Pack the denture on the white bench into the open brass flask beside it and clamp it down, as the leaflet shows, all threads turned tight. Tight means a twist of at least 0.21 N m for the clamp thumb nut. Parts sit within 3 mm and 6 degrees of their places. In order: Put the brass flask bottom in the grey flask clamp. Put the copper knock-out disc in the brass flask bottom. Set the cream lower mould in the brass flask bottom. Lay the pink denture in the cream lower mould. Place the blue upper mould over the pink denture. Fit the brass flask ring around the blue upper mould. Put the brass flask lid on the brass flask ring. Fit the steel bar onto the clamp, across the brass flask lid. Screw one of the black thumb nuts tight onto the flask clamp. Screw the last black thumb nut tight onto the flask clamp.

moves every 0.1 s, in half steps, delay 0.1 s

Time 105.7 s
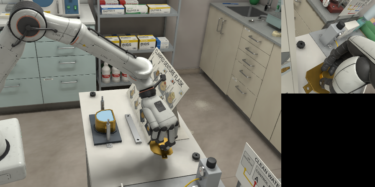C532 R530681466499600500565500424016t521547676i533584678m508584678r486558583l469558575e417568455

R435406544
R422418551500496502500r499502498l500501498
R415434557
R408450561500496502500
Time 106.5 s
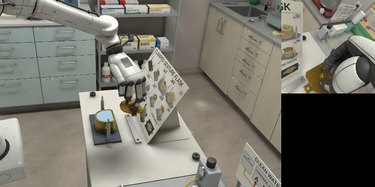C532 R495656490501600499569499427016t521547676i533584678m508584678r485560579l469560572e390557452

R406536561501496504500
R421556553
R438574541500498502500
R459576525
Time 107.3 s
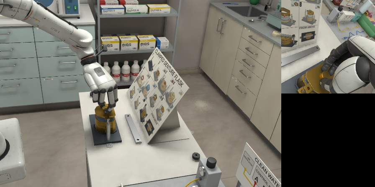C532 R473678505499600499571500430016t521547676i533584678m508584678r485560579l469560572e390558458

R500496498500500500500
hold
hold
R498502499498498499500
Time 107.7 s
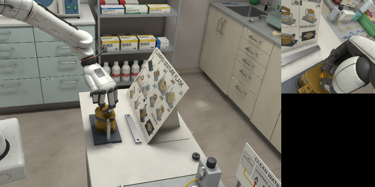C532 R473678505499600499571500430016t521547676i533584678m508584678r485560579l469560572e390558458

R498508499
R498514499
R497514497
R497512497
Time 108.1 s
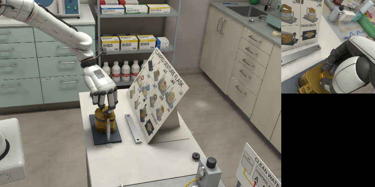C532 R472681505500600498572499430016t521547676i533584678m508584678r485560579l469560572e391559460

R500508498
hold
R500498498
hold
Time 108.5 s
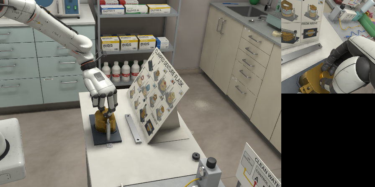C532 R472683505500600498572499430018t521545677i534585678m508585678r485560579l469560572e392559461

hold
R500500498t501520494i498490497m500490496
Rt499500500i500499500m500499500
Rt500499500i500501500m500501500
Rt500499500i500502500m500502500
Rt500499500i500502500m500502500
Rt500498500i500502500m500502500
Rt500491500i500509500m500508500r500500504l501498504
Rt500490500m500509500r500498505
Rt501491500i500506500m500506500r501496506l501497508
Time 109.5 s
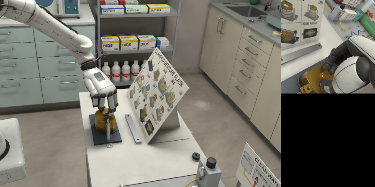C532 R472683505500600498572499430030t521541676i534592678m508592678r486560582l469558574e392559461

Rt501494500r500498508l500499505
R500490498l500500505
R501470498500504498500r500501505l501500502
R509462494500518498500t500502501r500500503l501500502
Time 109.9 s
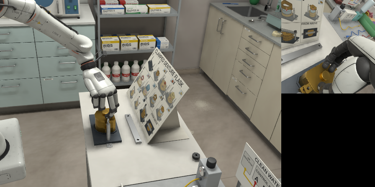C532 R472682505500600498571499430040t522534676i534595678m508596678r486557590l469557581e391559460

R520468491500536500500t500504501r500500503l501500502
R536484489502558500500l500500502
R548498486502580500500l500499502
R553510482502594500500
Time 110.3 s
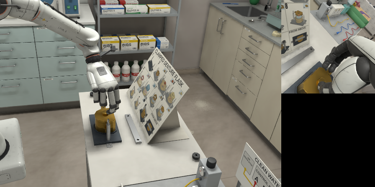C532 R478676504501600499544499410037t522537677i534595678m508596678r486557594l469556584e400563467

R557518481502598500500l501499501
R557526479504598499500
R557532479504600499500
R557536479506598499500
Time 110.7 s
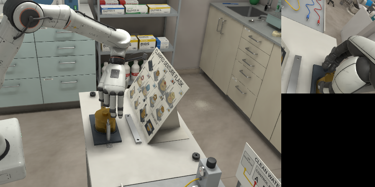C532 R490680500501600500473500404037t522537677i534595678m508596678r486557594l470555585e422578475

R557542479506598499500
R553546480506592499500
R547552482506584499500
R535550485506562499500
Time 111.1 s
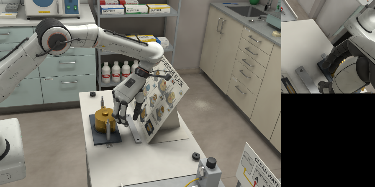C532 R502690497503600500416502446037t522537677i534595678m508596678r486557594l470555585e440596472

R522544490506540499500
R511532495504522499500
R503514497
hold
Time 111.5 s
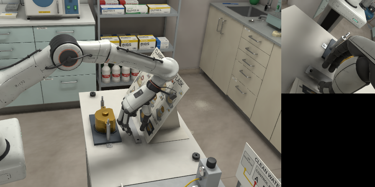C532 R506698495502600501405503470037t522537677i534595678m508596678r486557594l470555585e445601470

hold
hold
R498508499502500500500
R498518499504502499500
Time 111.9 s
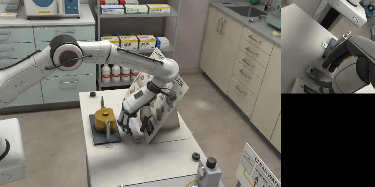C532 R507698495503600502405504470037t522537677i534595678m508596678r486557594l470555585e445601469

R498520499
R500514498
R500506498
R500502498
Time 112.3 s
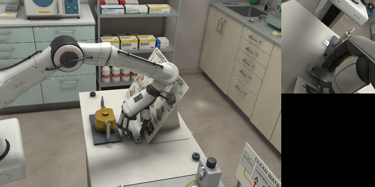C532 R506702495503600503404504471036t522538677i534595678m508596678r486557594l470555585e445602469

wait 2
Rt499507500i500494500m500495500
hold
Ri500494500m501495500
Rt500506500i500494500m501495500
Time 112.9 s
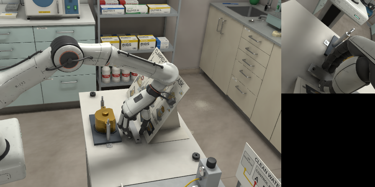C532 R506702495503600503404504471026t521543677i534591678m508591678r486557594l470555585e445602469

Rt500501500i500494500m500495500
Ri500493499m500494499
Rt501508498i499496499m500497499r500500499l500500499
Rt501515496i499495498m500496498r500500496l501500497
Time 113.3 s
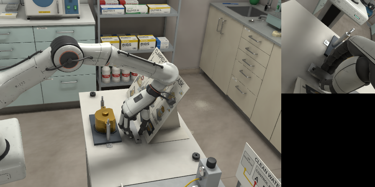C532 R506702495503600503404504471023t521543678i534587679m509587678r486557594l470555585e445602469

Rt502520494i499494497m499495497l501501496
Rm499494497r500500496l501501496
R499502494i499491498m499492497r500500496l501501496
R498502484498498499500r500500496
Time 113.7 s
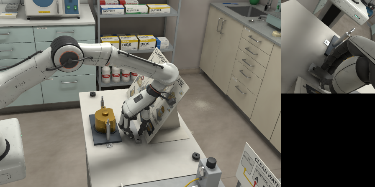C532 R507702495503600503404504471020t521546677i534588678m509588678r486557589l470556580e445602469

R498504469r500501496l500501497
R499504455r500501496l500501497
R499504447
R498504445t503518495r499501496l500501497
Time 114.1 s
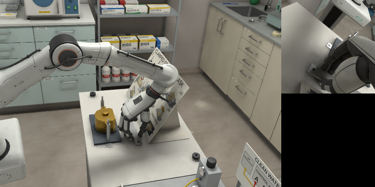C532 R506702489504600502405505470020t520545677i534586678m509587678r486558584l470558576e445598466

R498504443
R498504443
R498504443i499494498r500502498l500501498
R498504445
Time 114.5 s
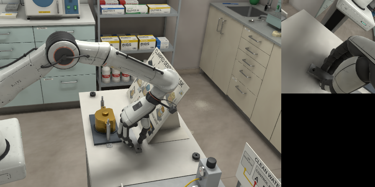C532 R506702478504600503405505470020t520545677i534586678m509587678r486558581l469559574e444595461

R497504449
R498504459r499502499
R497504474
R498504486
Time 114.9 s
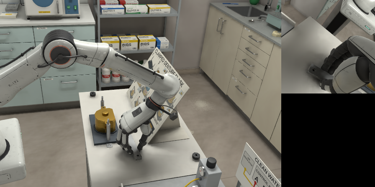C532 R506702469504600503405505470020t520545677i534586678m509587678r486561579l469559572e444593457

hold
hold
hold
Rt502509498i499497499m500496499
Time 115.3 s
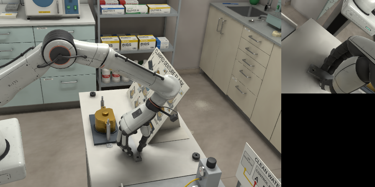C532 R506702468504600502405504470021t520545677i534586678m509587678r485561579l469559572e444593457

Rt500499500i500499500m500499500
Ri500501500m500501500
Rt500499500i500502500m500502500
Rt500499500i500503500m500503500
Rt500498500i500504501m500503500
Rt501494500i501510501m500507500r500498505l501498504
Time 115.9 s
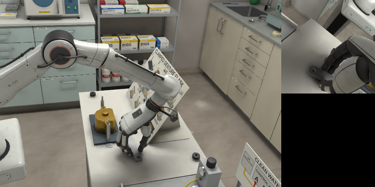C532 R506703468504600502405504470026t519542677i533587678m509590678r485561579l469559572e444593457

Ri501511501m500508500l500498504
Rt502498500i501512501m500507500r500497509l501497508
Ri501509501r500499506l500499505
R496496499i501508501m500502500r500500505l501500505
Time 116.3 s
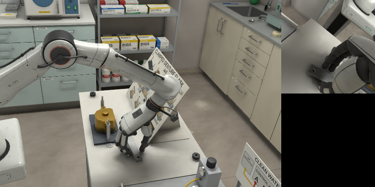C532 R507702468504600502405504470037t521538677i534594678m509598678r485558588l469556580e444593457

R496486499r500500503l501500502
R498482499i500502500m500497500r500500503l501500502
Ri499496500m500496500r500500503l501500502
Ri499495499r500500502
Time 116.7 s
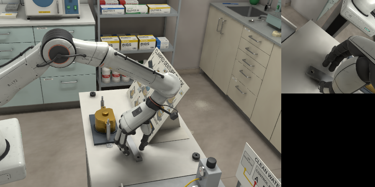C532 R506700468504600502405504470038t521538677i534599678m509596678r486558592l469556583e443592457

R498498500i500495500r500499502l501499502
hold
Ri500499500
hold
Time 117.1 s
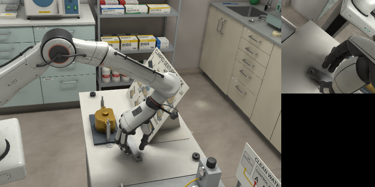C532 R506700468504600502405504470035t521538677i534594678m509595678r486557594l470555585e443592457

Rt500495501i499508502m500495497
Rt500479503i497526504m498477480
Rt500462502i494538502m499470457
Rt500457498i490541497m500475442
Rt500467495i492528494m502490452
